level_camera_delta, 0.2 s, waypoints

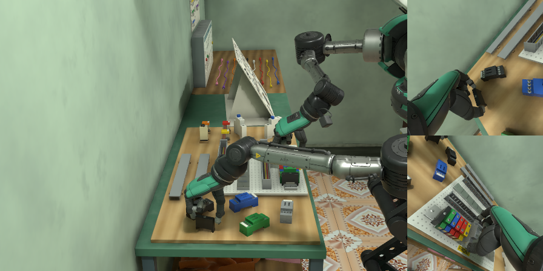R 218 582 1264, 3 97 22, -100 1 9, 32, tips 15 14 124, 15 77 125, 7 45 63, -10 42 56, -22 41 51. L -24 615 994, 0 100 0, 92 0 -40, 31, tips 15 -15 125, 15 -78 125, 6 -44 74, -10 -40 66, -21 -39 60. Base. Camera 664, -2 38 93, 100 5 0

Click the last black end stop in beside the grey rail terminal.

R500511499500500500485t502524496i502479495m500500500r500500500l500500500 L500500500500500500495t500496500i500505500m500500500r500499500l500500500
